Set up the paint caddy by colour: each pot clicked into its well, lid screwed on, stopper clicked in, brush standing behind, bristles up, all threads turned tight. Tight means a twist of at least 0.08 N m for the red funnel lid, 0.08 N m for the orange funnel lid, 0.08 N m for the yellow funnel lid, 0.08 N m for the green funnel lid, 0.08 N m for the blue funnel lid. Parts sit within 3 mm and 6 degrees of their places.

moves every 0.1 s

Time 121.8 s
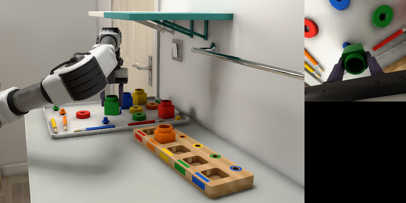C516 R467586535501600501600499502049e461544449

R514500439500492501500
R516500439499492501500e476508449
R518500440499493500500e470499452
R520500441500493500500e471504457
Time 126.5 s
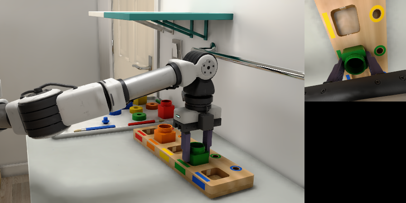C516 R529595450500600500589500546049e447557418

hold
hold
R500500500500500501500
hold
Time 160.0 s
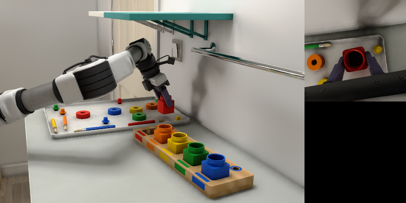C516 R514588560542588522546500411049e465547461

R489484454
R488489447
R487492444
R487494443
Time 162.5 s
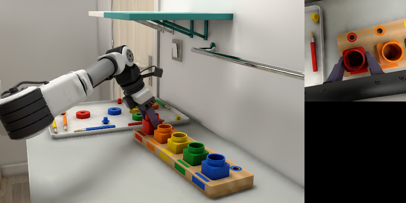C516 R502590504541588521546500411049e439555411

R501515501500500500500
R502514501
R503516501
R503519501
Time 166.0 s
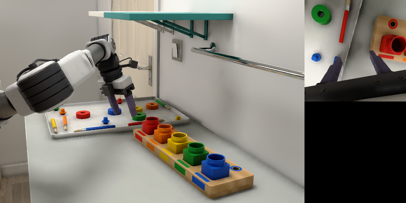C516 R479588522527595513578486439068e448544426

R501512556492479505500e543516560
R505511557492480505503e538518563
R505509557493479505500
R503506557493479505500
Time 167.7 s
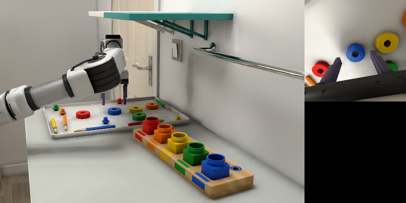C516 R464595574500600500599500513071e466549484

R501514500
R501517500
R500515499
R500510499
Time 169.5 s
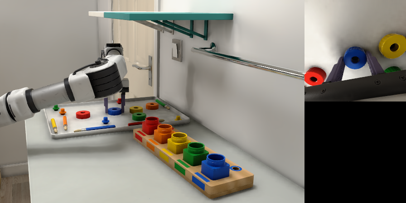C516 R464602574500600500599500513051e467552484

R501489492500498500500
R503482478500495501500
R504479464500492501500
R506479451500489501500
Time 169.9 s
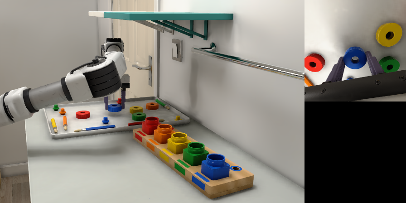C516 R465596565500600500598500520051e467550475

R508481444500487500500
R509484440499486500500
R509487439499486501500
R511489439499486501500e482498444
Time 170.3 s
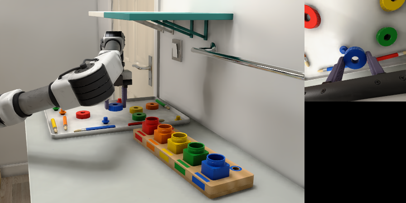C516 R469588541500600500592500539051e464550452

R512490439500486501500e477496445
R514492439500486501500e474497448
R516494439500486501500e470496451
R517496439500486500500e470500455
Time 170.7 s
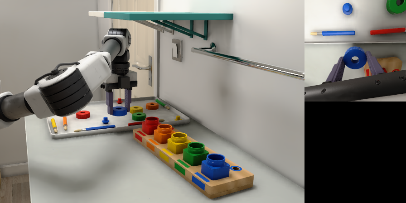C516 R475585515499600500582500557051e453548430

R518496440500486500500e468497460
R521498441499486500500e470500465
R525499442499486500500e471498471
R528499443500486500500e474498477
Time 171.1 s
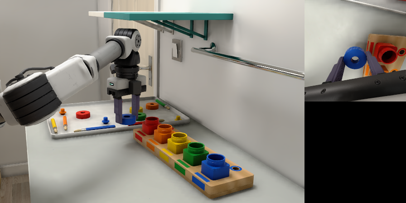C516 R484584489500600500569500572051e440548414

R530499444500486500500e480502482
R532499446500486500500e484498488
R535499448500486499500e488496492
R539497450499486499500e497500498
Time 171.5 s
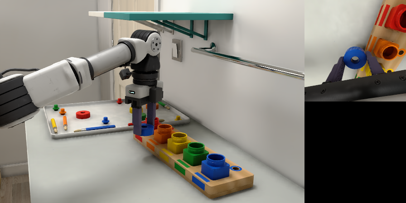C516 R498584466499600500553500585051e433548408

R542496453499486499500e507505503
R545496456499486499500e513506508
R547495457499486499500e518502514
R549494460499486499500
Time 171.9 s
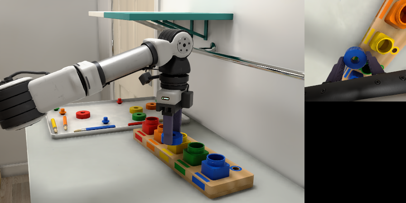C516 R516582447499600500535501594051e438550411

R550492464499486499500
R547494470499487499500
R540498477499490499500
R526503486499493499500
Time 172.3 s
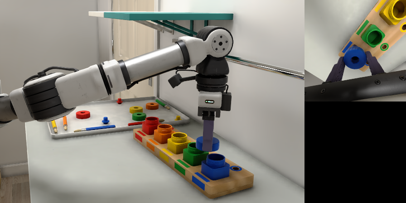C516 R535580434499600500518500598051e450549425

R513505494
R505504499
hold
hold
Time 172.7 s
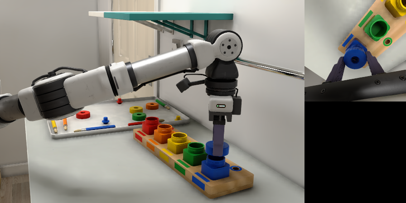C516 R538582432500600499515501599051e452550427

hold
hold
hold
R500502501
R500504502501499499500
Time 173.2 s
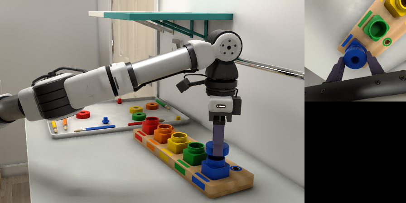C516 R538583432500600499515501599051e452550427

R499507502
R499509501
R499511501
R500511501
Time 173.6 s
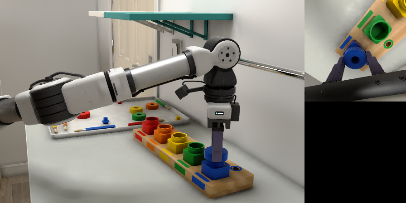C516 R538586433501600500514500599051e451552425

R500508500
R500505500501502500500
R500504500500513500500
R500504500500527500500
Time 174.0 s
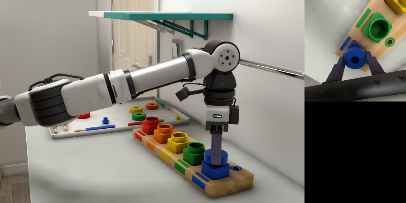C516 R538587433501600500527500596051e451553424

R500504500501541500500
R500504500501551500500
R500504500501556500500
R500504500501557500500
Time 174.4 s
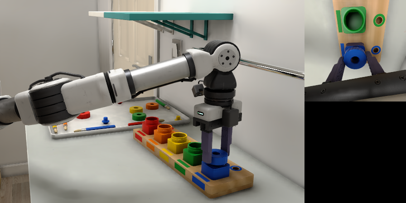C516 R538588433500600499584500554051e451552424

R500504500501557500500
R500504500501556499500
R500504500501556499500
R500504500500557499500
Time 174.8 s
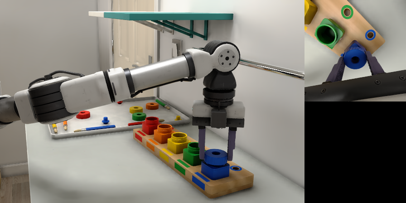C516 R538588433500600500597500476051e450551424

R500504500500557500500
R500504500500557500500
R500504500501557500500
R500504500500557500500
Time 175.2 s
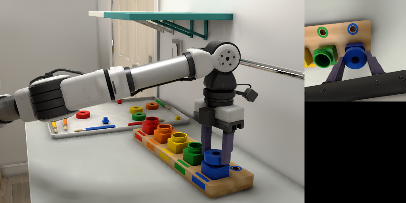C516 R538588433500600500549500413051e450550425

R500503500500556500500
R500503500500556500500
R500503499500557500500
R500503499500557500500
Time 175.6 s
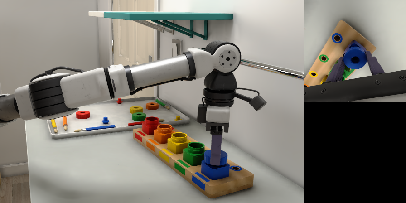C516 R538588433499600500470500405051e450549425

R500503500500557500500
R500503500500557500500
R500503500500557500500
R500503499500556500500
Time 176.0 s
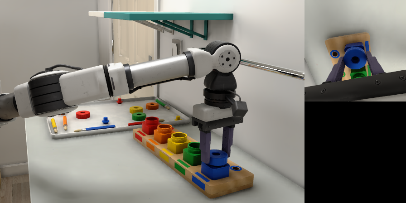C516 R538588433500600501410500457051e450548425

R500503499500556500500
R500503499500557500500
R500503499500557500500
R500503499500557500500
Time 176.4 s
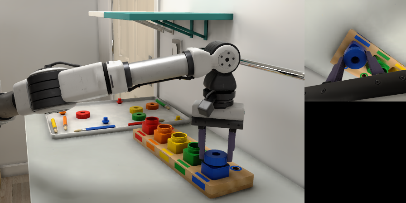C516 R538588433500600501407500536051e449547425

R500503499500557501500e499501500
R500503499500555501500
R499503499500547500500
R499502499500537500500
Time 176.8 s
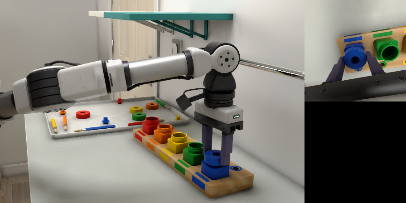C516 R538588433501600501454500589051e449546425

R499502499500522501500
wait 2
R500502499
hold
R500502499500501500512
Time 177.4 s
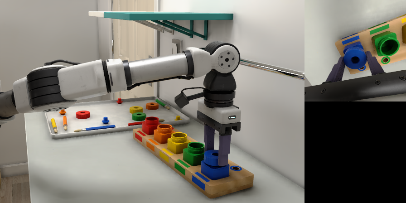C516 R538588433500600501465500594051e449545425

hold
hold
hold
hold
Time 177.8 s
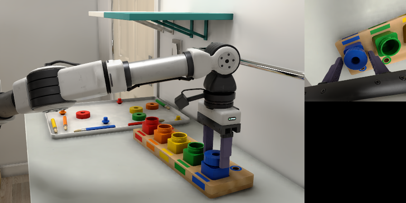C516 R538589433500600501466500594063e449546425

hold
R500500500500497500500
R500500500500487500500
R500500500500474500500
R500500500500460500500
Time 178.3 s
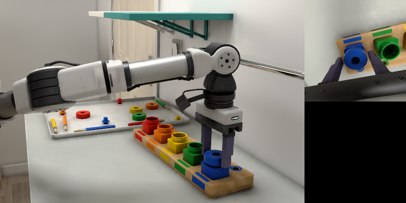C516 R538589433500600501449500586063e449546425

R500500500499451500500
R500500501499447500500
R500500501500446500500
R500500500500446501500
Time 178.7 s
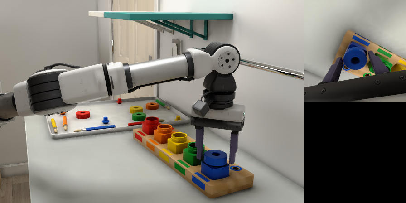C516 R538589433500600501404500528063e449547425

R500500499500446500500
R500499500500446500500
R500499500500447500500
R500500500499447500500
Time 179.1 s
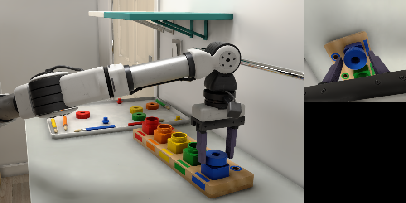C516 R538588433499600501412500452063e450549425

R500500500499446500500
R500500500500446500500
R500500500500446500500
R500500500500446500500
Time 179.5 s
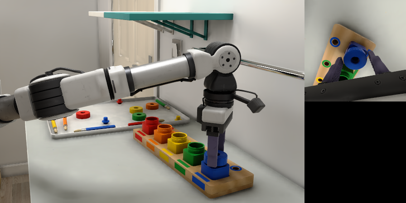C516 R538588433500600500471500404063e450550425

R500499500500446500500
R500499500500446500500
R500500500500448500500
R500500500499455500500
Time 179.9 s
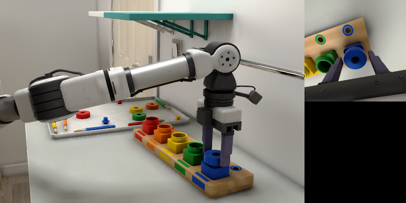C516 R538588433500600500547500412063e450551424

R500500500499465500485
R500500500500480500500
hold
hold
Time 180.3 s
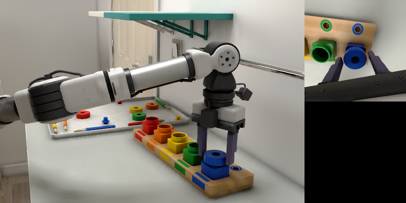C516 R538588433500600500573500432063e450551424

R500500500500500500500
hold
R500500500500502500500
R500500500500513500500
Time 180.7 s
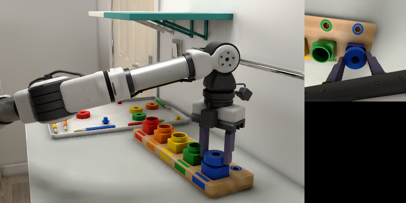C516 R538588433500600500573500431052e450551424

R500500500500526500500
R500500500500540500500
R500501500500549500500
R500501500500553500500
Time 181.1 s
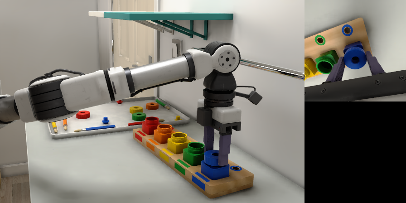C516 R538588433500600500528500404052e450550424

R500501500500554500500
R500501500500554500500
R500501500500554500500
R500501500500554499500
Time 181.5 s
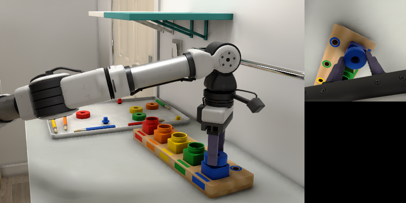C516 R538588433499600500452499412051e450549425

R500501500500554499500
R500502500501554500500
R500502500501554500500
R500502500501554500500
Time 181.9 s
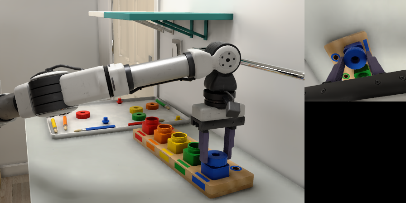C516 R538588433499600500404499472052e450548425

R500502499500553500500
R500502499500553499500
R500502499500554499500
R500502499500554500500
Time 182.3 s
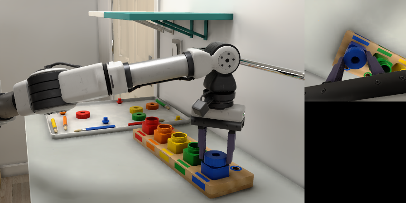C516 R538588433500600501412500548052e449547425

R500502499500553500500
R500502499500545500500
R500502499500535500500
R500502499500520500500
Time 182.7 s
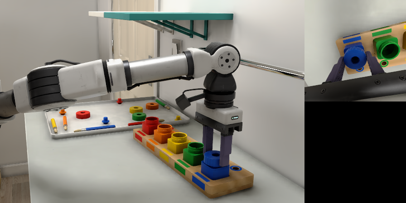C516 R538589433500600500459500591051e449545426

R500502499500508500500
hold
hold
R500502499500499500511
hold
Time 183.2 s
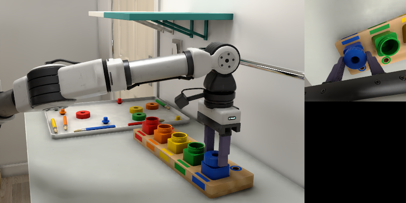C516 R538589433500600500466500594051e449545426

hold
hold
hold
hold
R500500501500498500500
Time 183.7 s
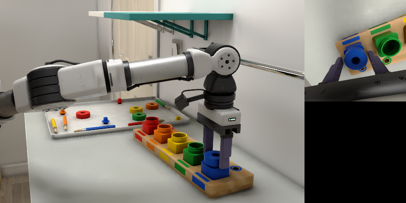C516 R538589433500600500466500594062e449545425

R500500500500486500500
R500500500500472500500
R500500500500458500500
R500500500500448500500
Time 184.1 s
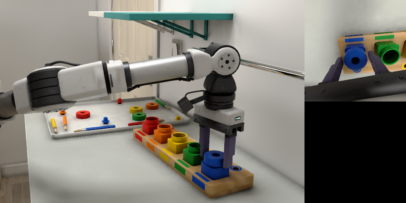C516 R538589433500600501434500575062e449546425

R500500500500444500500
R500499500500443500500
R500499500499443500500
R500500501499443500500
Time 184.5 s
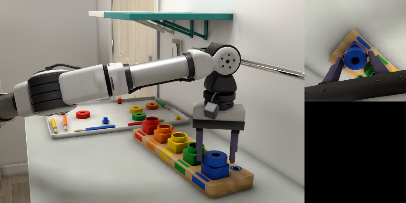C516 R538589433500600500400500503062e449548425

R500500500500443500500
R500500500500443500500
R500499500500443500500
R500500500500443500500
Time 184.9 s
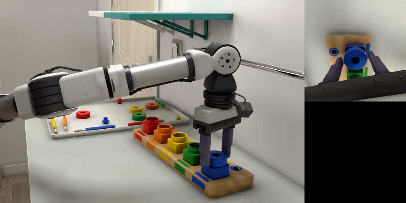C516 R538589433500600500431500428062e450549425

R500500500500443500500
R500500500499443500500
R500499500499443500500
R500500500500443500500
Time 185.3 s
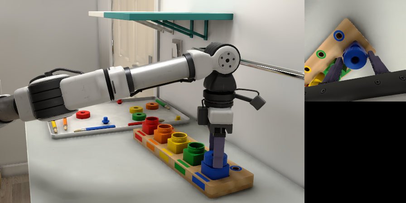C516 R538589433500600499506499400062e450550424

R500500500500443500500
R500500500500445500500
R500500500500452501500
R500500500500463501497
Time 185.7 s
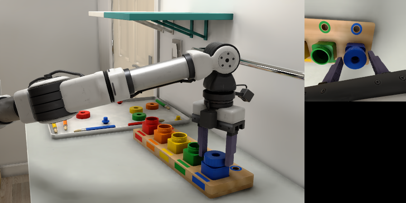C516 R538589433500600500575500433062e450551424

R500500500500479500496
hold
R500500500500499500497
hold
